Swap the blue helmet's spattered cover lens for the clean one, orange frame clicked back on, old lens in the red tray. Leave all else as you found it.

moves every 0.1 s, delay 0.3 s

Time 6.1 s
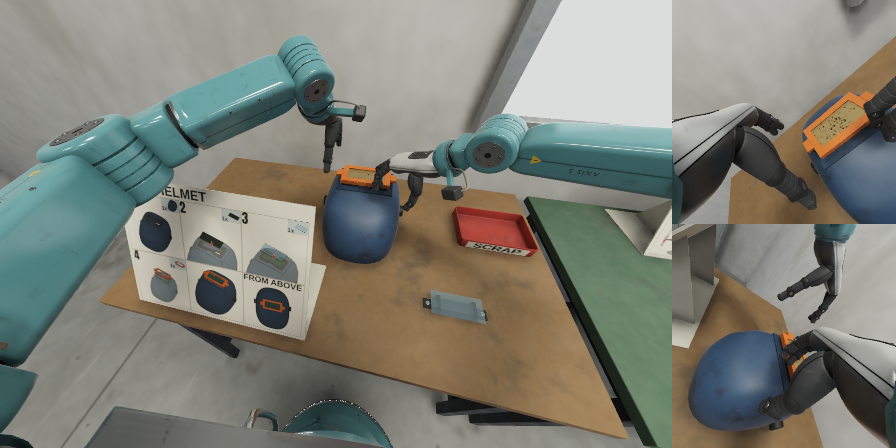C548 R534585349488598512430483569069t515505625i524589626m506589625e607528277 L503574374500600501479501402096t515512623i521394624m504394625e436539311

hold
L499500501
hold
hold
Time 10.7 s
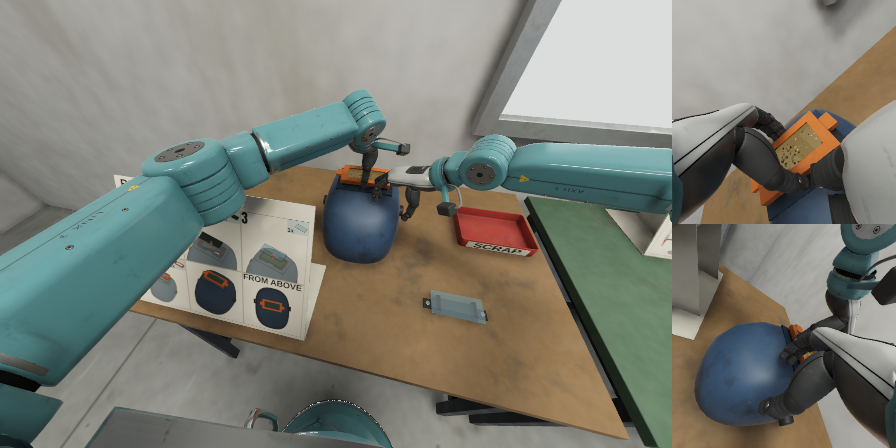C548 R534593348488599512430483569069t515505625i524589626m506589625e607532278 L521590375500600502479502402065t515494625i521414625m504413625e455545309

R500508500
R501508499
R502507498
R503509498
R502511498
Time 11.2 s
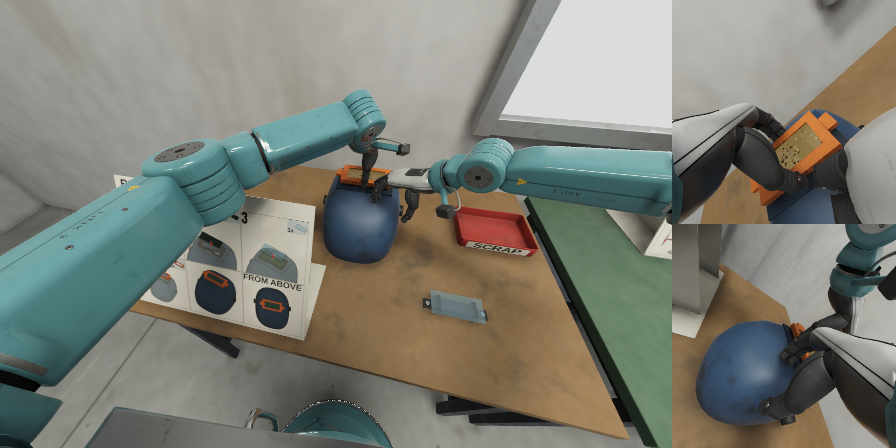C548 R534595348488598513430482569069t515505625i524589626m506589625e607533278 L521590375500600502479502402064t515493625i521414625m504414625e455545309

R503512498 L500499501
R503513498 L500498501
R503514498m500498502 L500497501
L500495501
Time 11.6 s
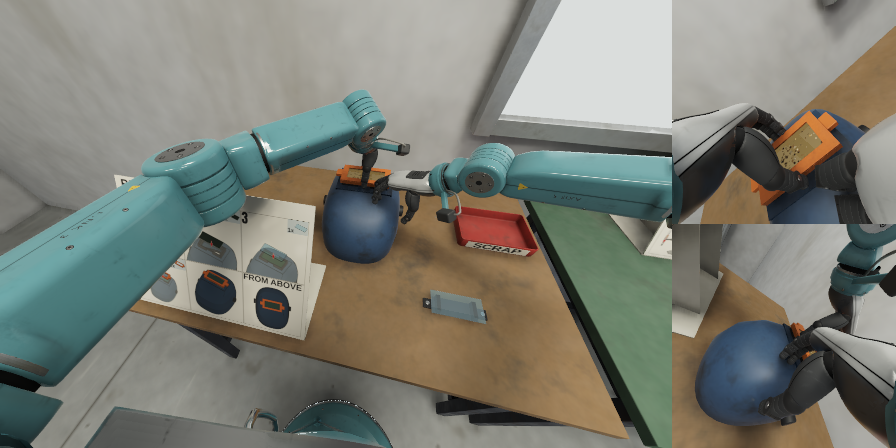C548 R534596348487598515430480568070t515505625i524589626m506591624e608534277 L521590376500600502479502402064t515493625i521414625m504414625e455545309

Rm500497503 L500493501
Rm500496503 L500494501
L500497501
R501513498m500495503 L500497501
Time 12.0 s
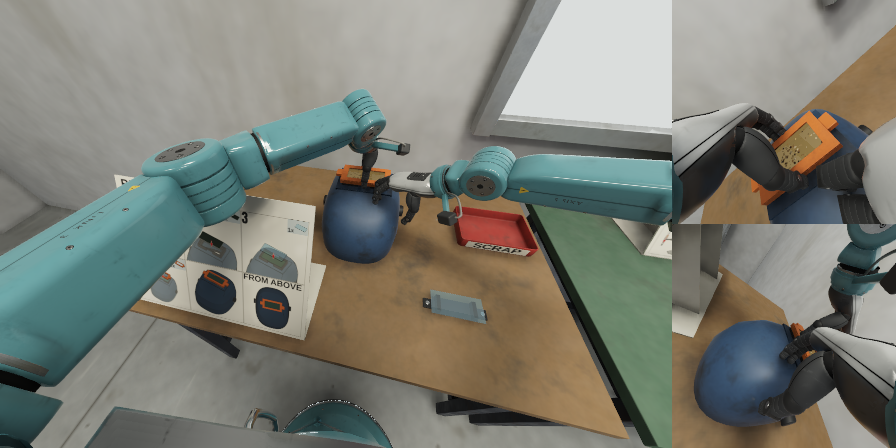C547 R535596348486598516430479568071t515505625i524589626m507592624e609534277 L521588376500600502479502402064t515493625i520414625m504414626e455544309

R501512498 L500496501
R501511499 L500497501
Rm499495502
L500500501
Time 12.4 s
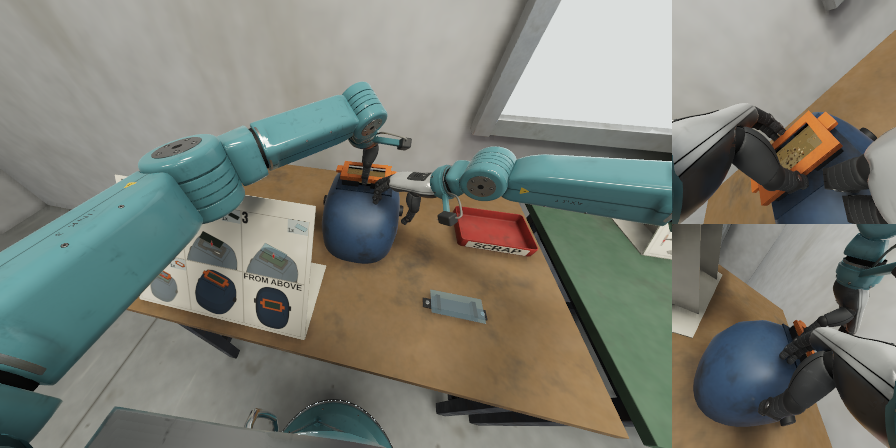C547 R535596348486598516430478568071t515505625i524589626m507591625e609534277 L521586376500600502479502402064t515493625i520414625m504414626e455544309

Rm499495501
hold
hold
L501501502
hold
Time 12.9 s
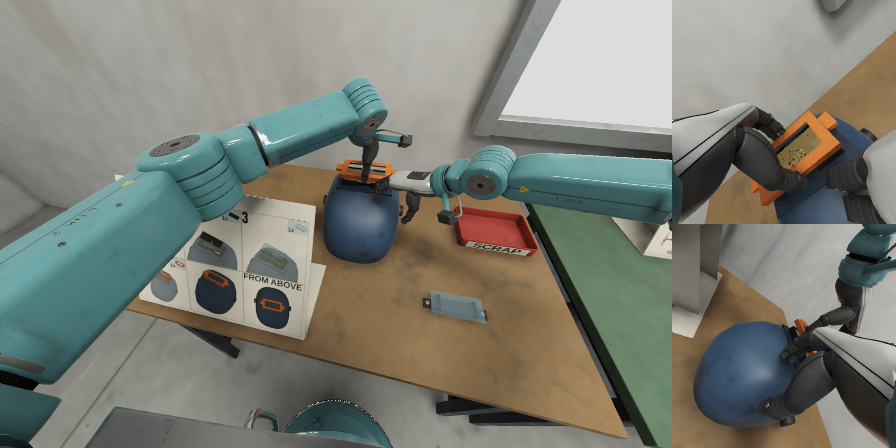C547 R534595348486598516430479568070t515505625i524589626m506590626e609534277 L521585375500600502479502402064t515493625i520414625m504414626e455543309

L501502502
Rm500495501
hold
hold
R501501498 L499491501t502461492i500526496m501515497
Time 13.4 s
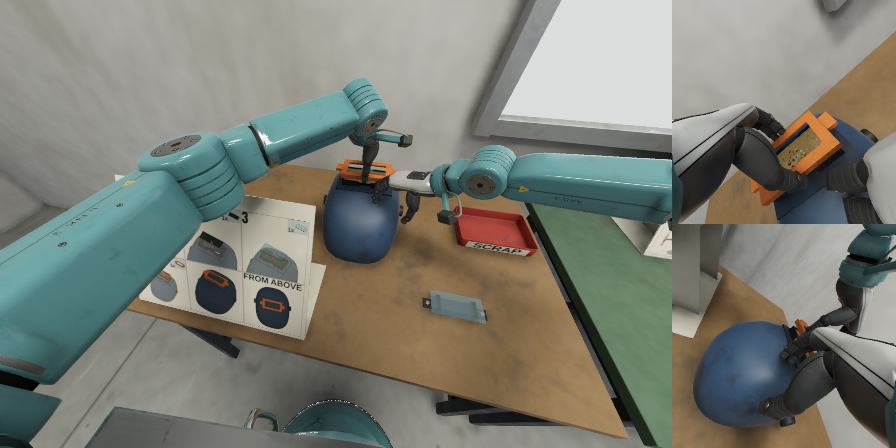C547 R534595348486598516430479568070t515505625i524589626m506590626e609534277 L521586376500600502479502402064t515493625i520414625m504414626e456543309

R501489499 L495481501t501469495i500521498m501512498
R499471503497502498500 L480479502t501477498i500516499m500510499
R496458507498505499500m500501499 L464483503t500482499i500512500m500508499
R496468510497510499500m500504499 L453489504t500485499i500510500m500507499e455496503
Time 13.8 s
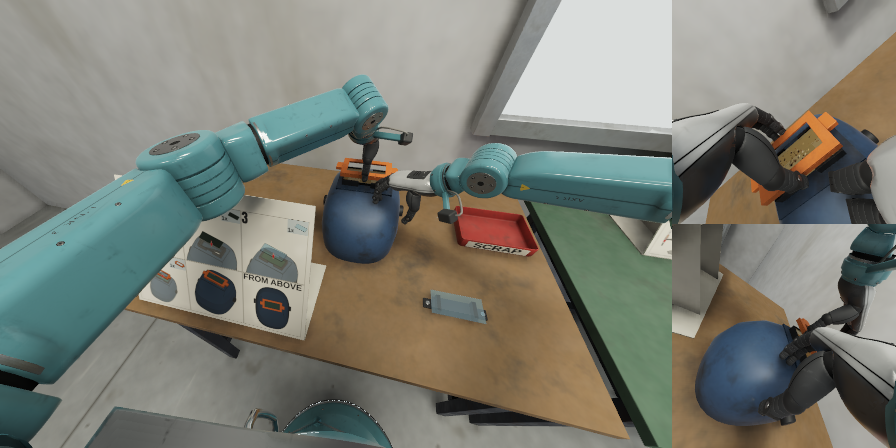C548 R535595347487598514430481569069t515505625i524589626m506587626e609534277 L521583376500600502479502402064t515493625i521414625m504414625e455542309

R498485514497515499500 L450494504t500486499i500508499m500506499e453499500
R499495515497518499500 L450496504t501488500i500507500e456500498
R499495515498518499500 L450497503t501489500m500505499e458501495
R499495515498518499500 L450496503t501490500i500506500e460501493
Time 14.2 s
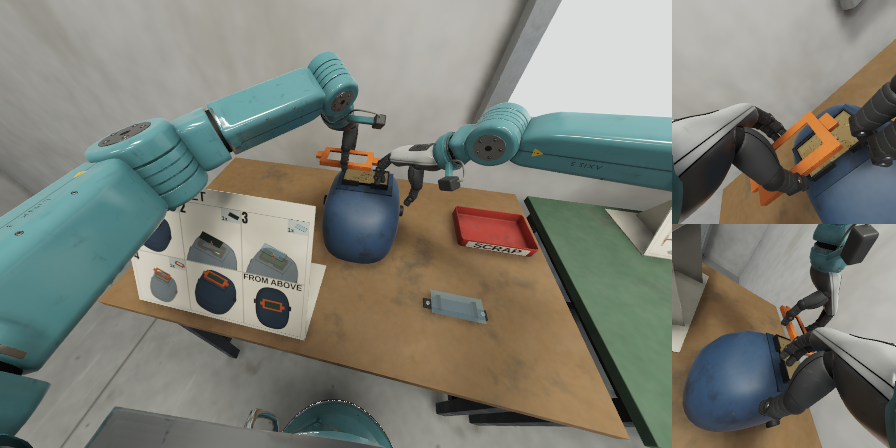C548 R534582351490599511437485576069t515505625i524589626m506588626e607527278 L505577377500600503479503402066t515495624i521414626m504414625e443540311

R499496515498518499500 L451496504i500505500m500504500e462500491
R498497515498518499500 L452497504t500490500
R498496516498517499500 L454497504
R499496515497517499500 L463498502t500491500
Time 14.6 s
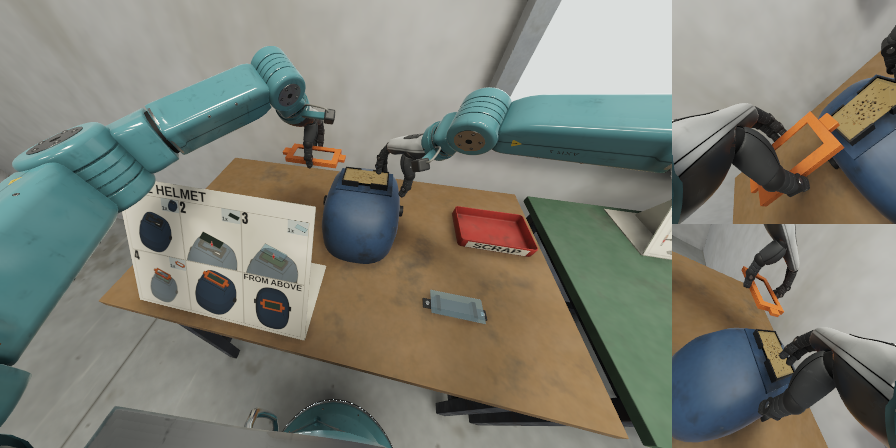C548 R533580357494599510459488591069t515505625i524589626m506589626e600522281 L484575379500600503479503402066t515496624i521414625m504414625e424540309

R499496515497518499500 L475498502
R499497515498518499500 L488499501
R499497515498517499500
R499496515498517499500 L500500500
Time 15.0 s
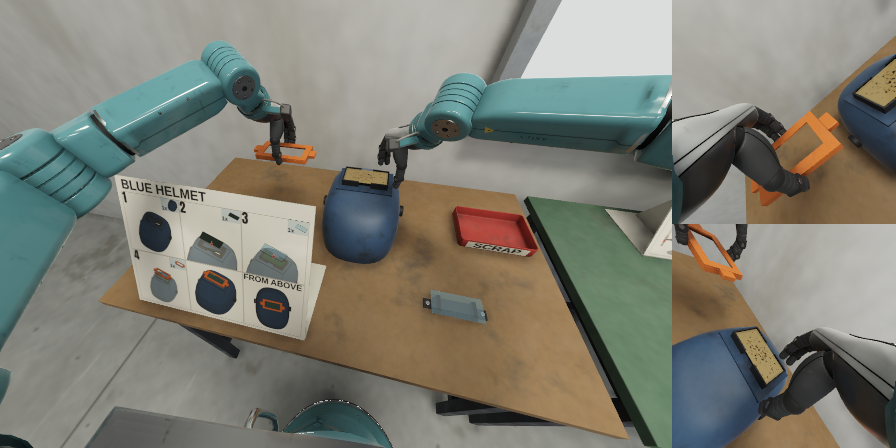C548 R533578364497600506488493599069t515505625i524589626m506589626e590520287 L466574380500600502478502402067t515496624i521414625m504414626e410541305

R499496514498517499500
R499498512498513499500
R499499508499509499500
R499499504
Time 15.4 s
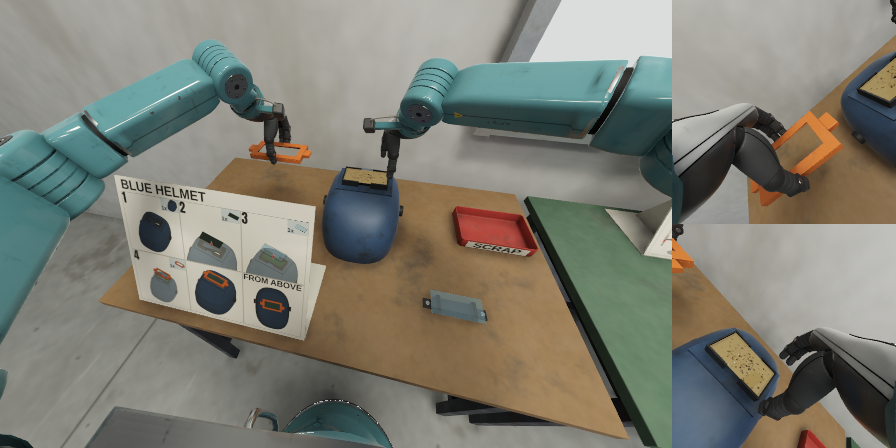C548 R533576371500600503513497599069t515505625i524589626m506589626e579519291 L465574380500600502479502402067t515496624i521414625m504414626e409541304

R500499501500502500500
hold
hold
hold
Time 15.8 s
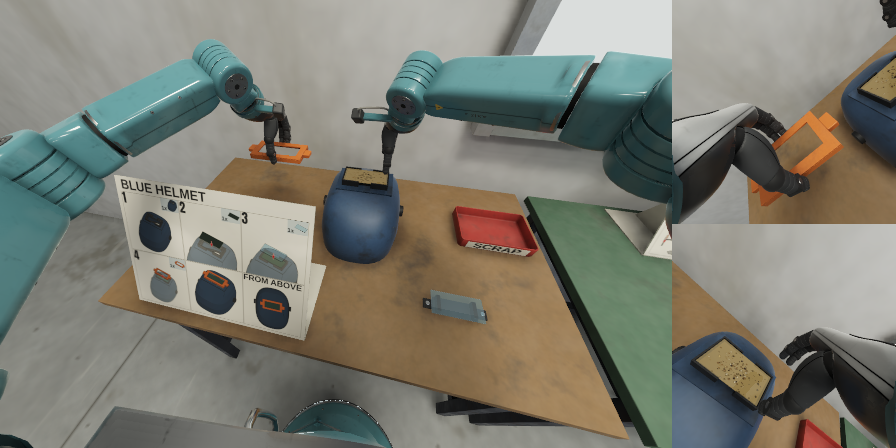C548 R533576373501600502521498598069t515505625i524589626m506589626e575520292 L465574380500600502479502402067t515496624i521414625m504414626e409541304

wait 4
L500499499
hold
hold
hold
R493505502
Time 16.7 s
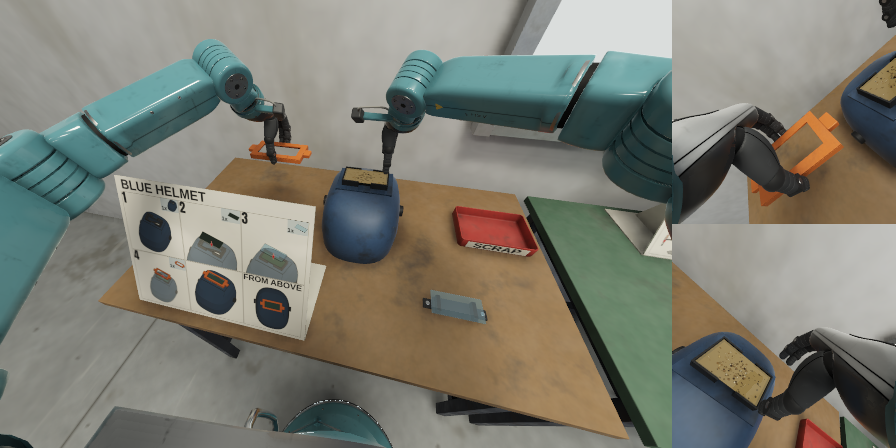C548 R533576373500600502522498598069t515505625i524589626m506589626e575520292 L465574380500600502479502402067t515496624i521414625m504414626e409541304

R485510503
R476517505
R473522506
R479524504
R489522502
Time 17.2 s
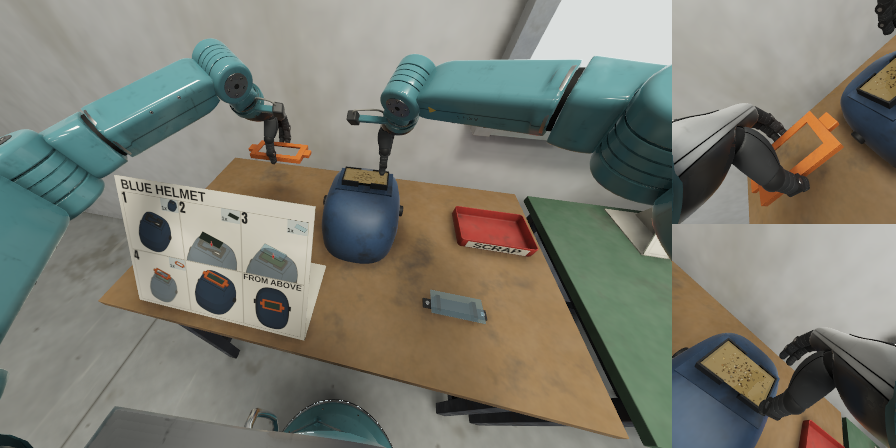C548 R530578373500600502522498598069t515505625i524589626m506589626e572521293 L465574380500600502479502402067t515496624i521414625m504414626e409541304

R496517501 L500500500
R499512500
R500506500
hold
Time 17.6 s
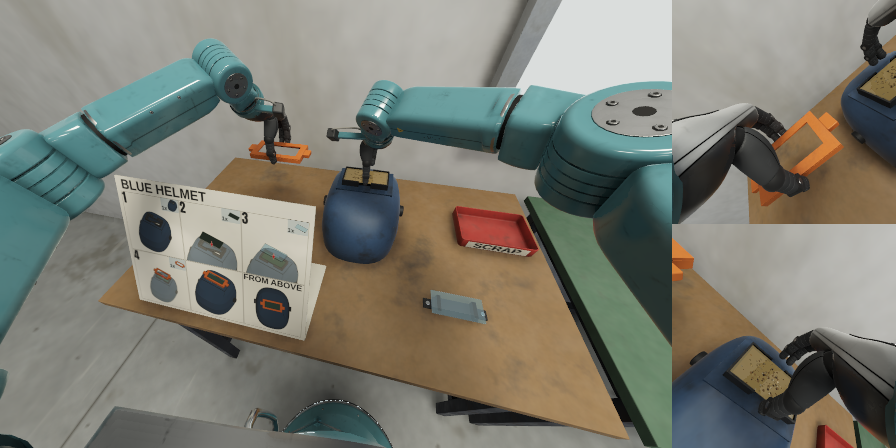C548 R521588375500600502522498598069t515505625i524589626m506589626e563528295 L465574380500600502479502402067t515496624i521414625m504414626e409541304

Lt501491500i499505500
R500500500
hold
hold
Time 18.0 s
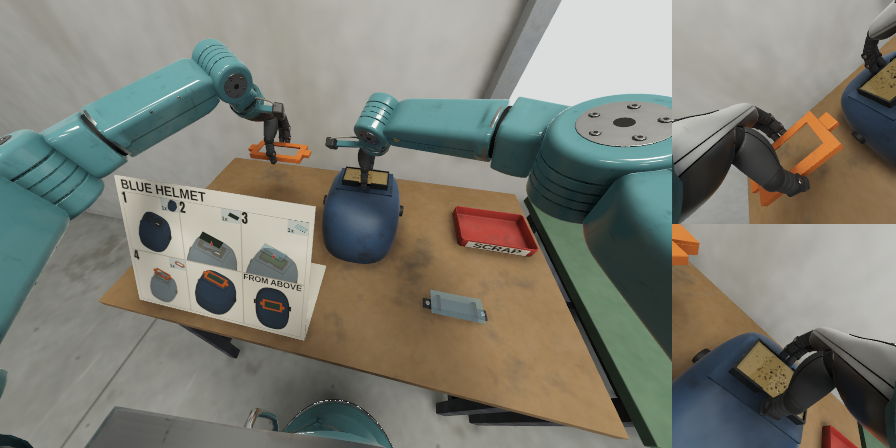C548 R521590375500600502522498598069t515505625i524589626m506589626e563529295 L465574380500600502479502402067t515496624i521414625m504414626e409541304

Rt500505500i500495500m500495500
Rt500510500i500490500
Rt500504500i500496500m500495500
Rt500504500i500496500m500495500
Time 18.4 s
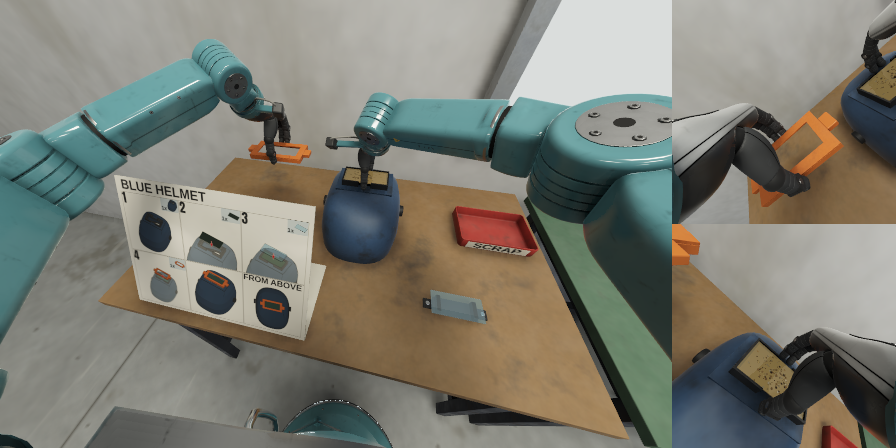C548 R521590375500600502522498598069t515505625i524589626m506589626e563529295 L465574380500600502479502402067t516496624i520414625m504414626e409541304

Rt500499500i500500499m500499500
Rt500504500i500497500m500498500
Rt500505500
Ri500497500m500498499
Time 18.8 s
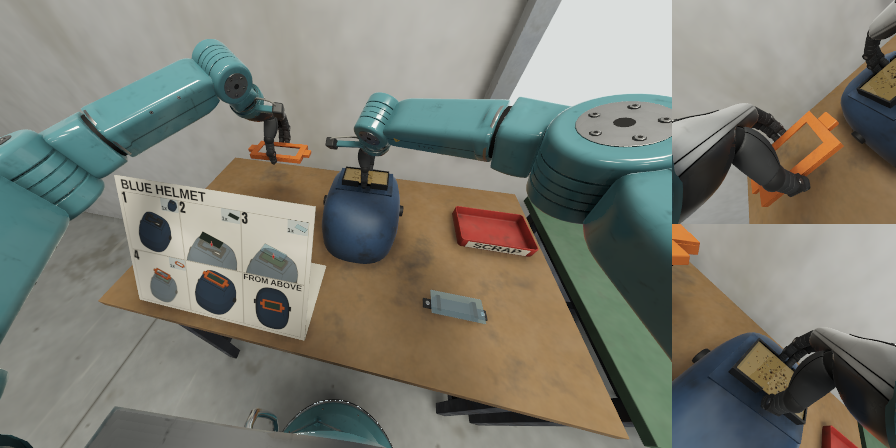C548 R521590375500600502522498598056t515511625i524582625m506582626e563529295 L465574380500600502479502402067t516496624i520414625m504414626e409541304

Rt500505499i500496499m500498499
R500499500m500497499
R500497500i500497500
R500495500m500498500
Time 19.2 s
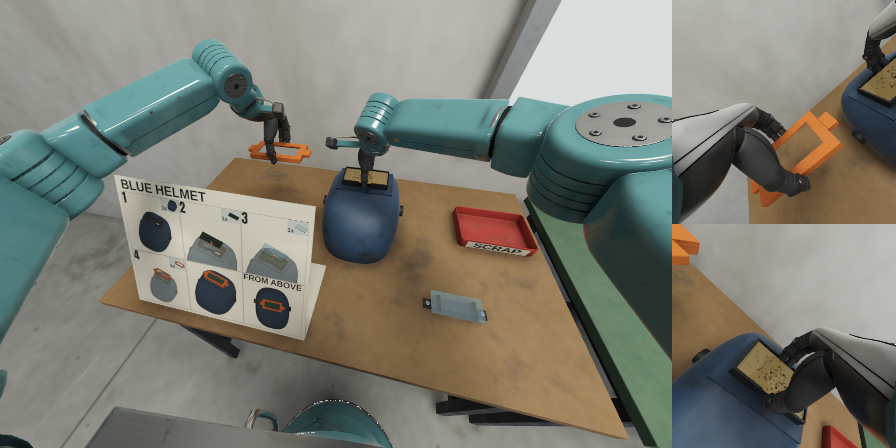C548 R521590375500600502522498598054t515512625i524581625m506581625e563529295 L465574380500600502479502402067t516496624i520414625m504414626e409541304

R500493500 Lt499491500
R500490500
R500488500
R500486500
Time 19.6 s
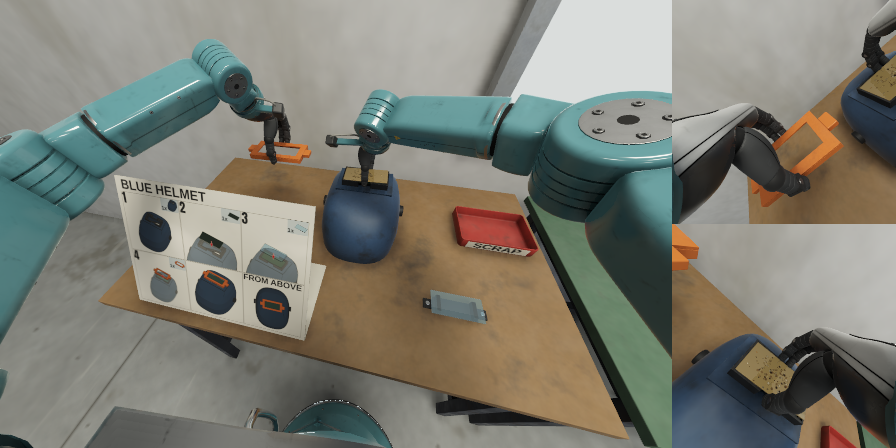C548 R521589375500600502522498598054t515512624i524581625m506581625e563529295 L465574380500600502479502402067t516496624i520414625m504414626e409541304

R500488500
R500494500
hold
R500500500
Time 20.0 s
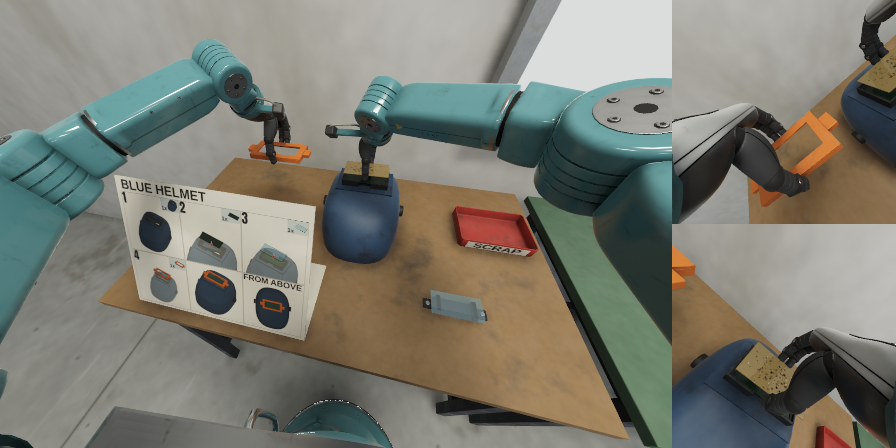C548 R521583375500600502521498598054t515512624i524581625m506581625e563526295 L465574380500600502479502402067t515496624i520414625m504414626e409541304

hold
R506498499
R517494497
R532490494
R545488492e541484490
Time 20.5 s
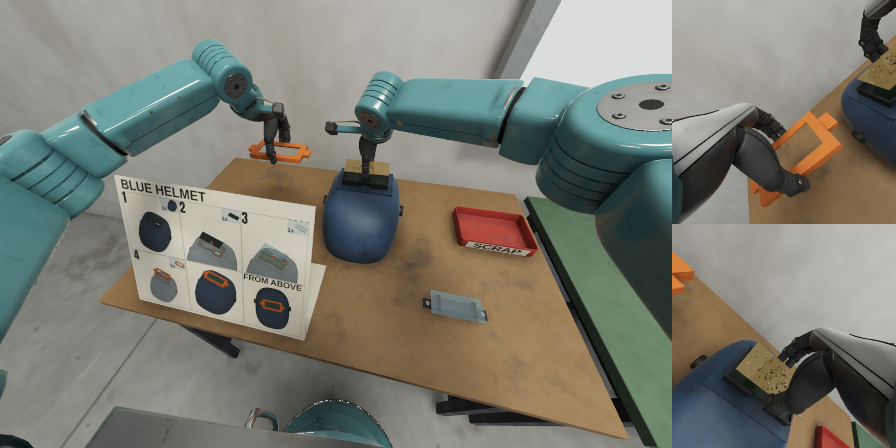C548 R521583375500600502521498598054t515512624i524581625m506581625e564525294 L465574380500600502479502402067t515496624i520414625m504414626e409541304

R552489490500499500500
R554493490
R555499490
R556504490 L500500500
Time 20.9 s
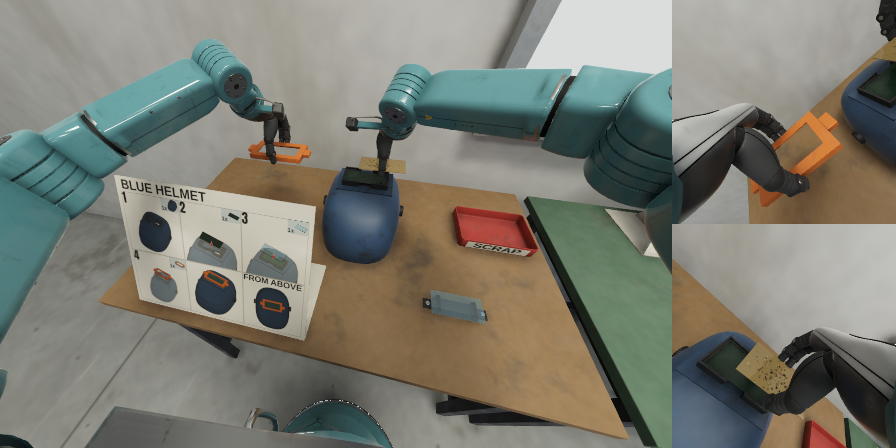C548 R536579373501600502522498598054t515512624i524581625m506581625e580520290 L465574380500600502479502402067t515496624i520414625m504414626e409541304

R555509490t501505500
R553514490
R552520491
R551524491
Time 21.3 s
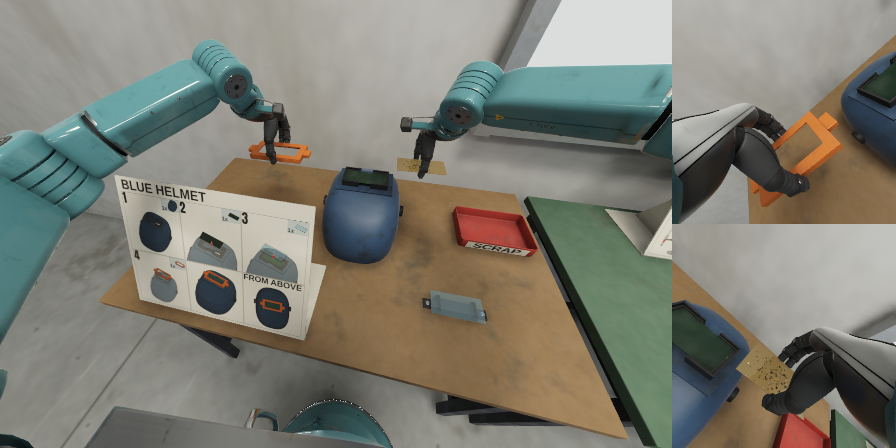C548 R556578369500600503521497598054t515512624i524581625m506581625e594519284 L465574380500600502479502402067t515496624i520414625m504414626e409541304

R549527491
R547530492e520513484
R545533492
R543535492
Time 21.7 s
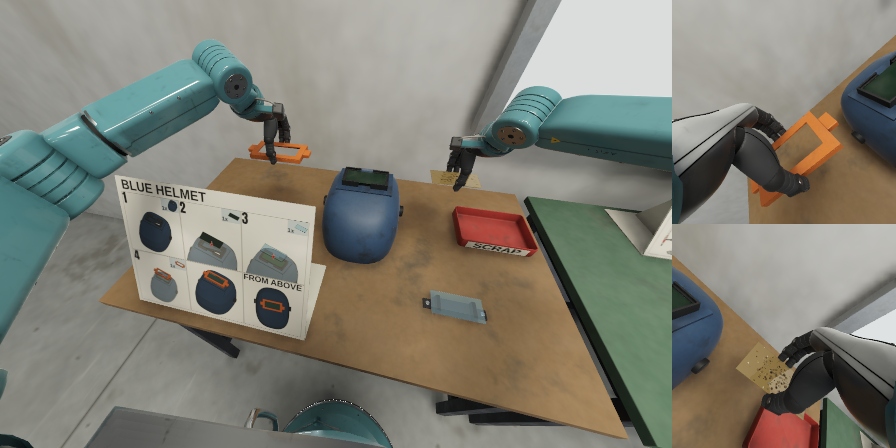C548 R581588364500600502521498598054t516512624i524581625m506581625e611526274 L465574380500600502479502402067t515496624i520414625m504414626e409541304

R542537492
R541538493
R534534494
R526526495
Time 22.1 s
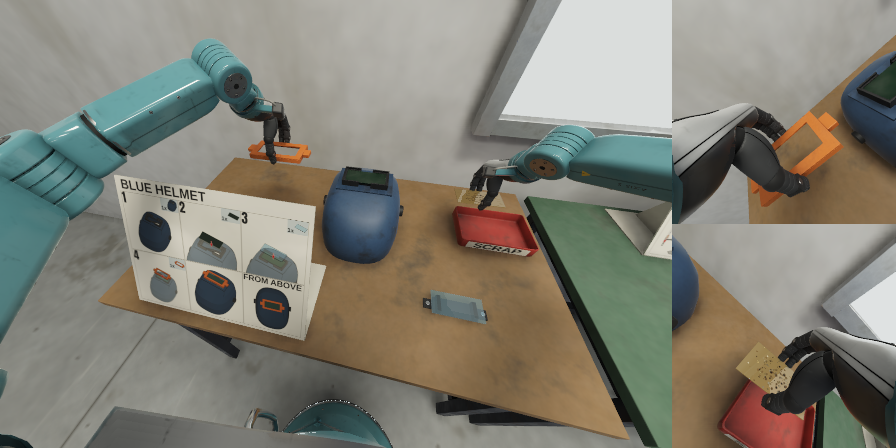C548 R600602360500600502521498598054t516512624i524581625m506581625e617533268 L465574380500600502479502402067t515496624i520414625m504414626e409541304

R516516497
R507507499
hold
hold
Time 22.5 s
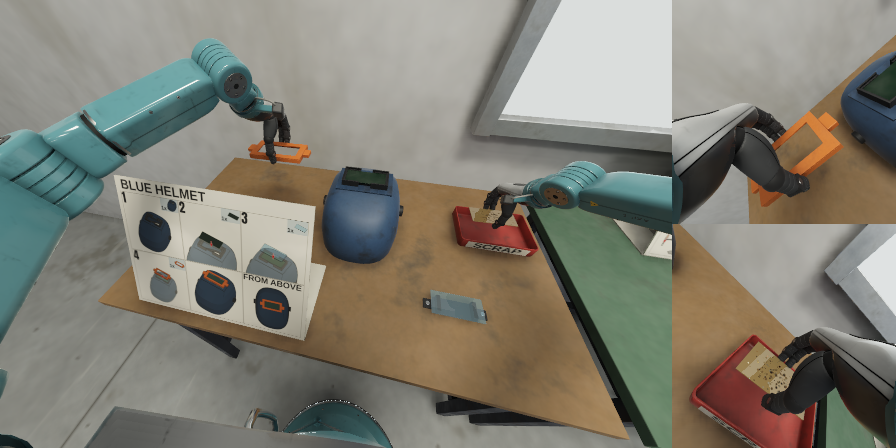C548 R613615358500600502521498598054t516512624i524581625m506581625e618539267 L465574380500600502479502402067t515496624i520414625m504414626e409541304

hold
R497508500500501500500
R494517501
R495523501
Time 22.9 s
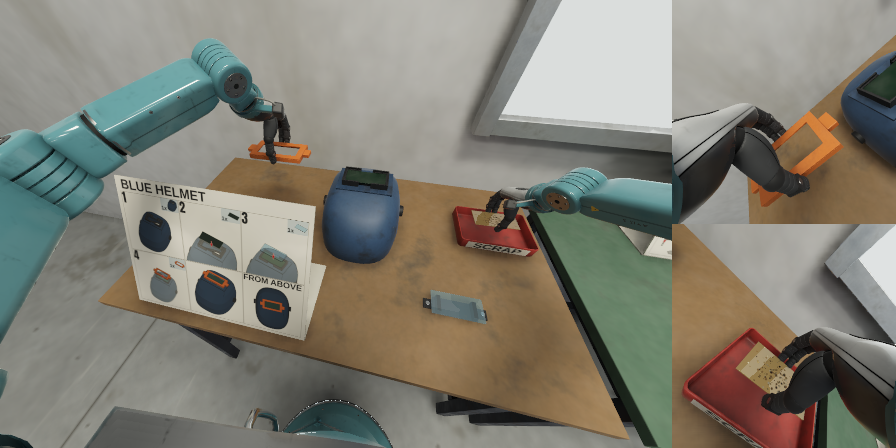C548 R614616358500600502521498598054t516512624i524581625m506581625e618539267 L465574380500600502479502402067t515496624i520414625m504414626e409541304

R498522500
R500519499
R500514500
R500507501
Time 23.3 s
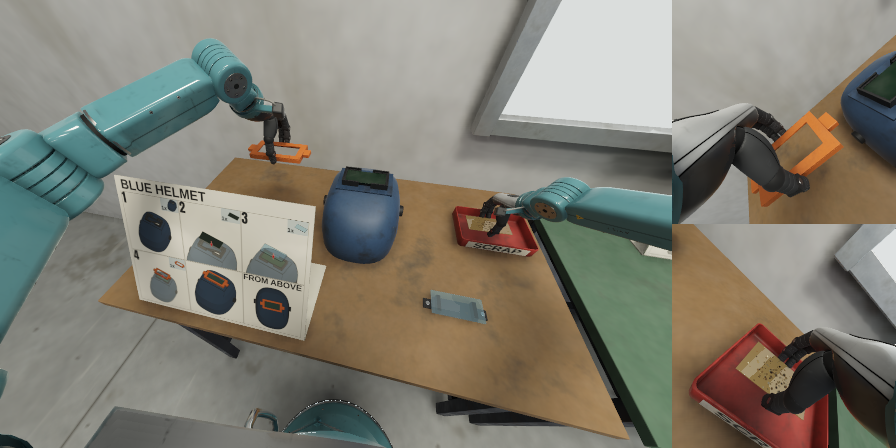C548 R613624358500600502522498598054t516512624i524581625m506581625e616543269 L465574380500600502479502402067t515496624i520414625m504414626e409541304

hold
R500500500
hold
Rt501504500m500499500
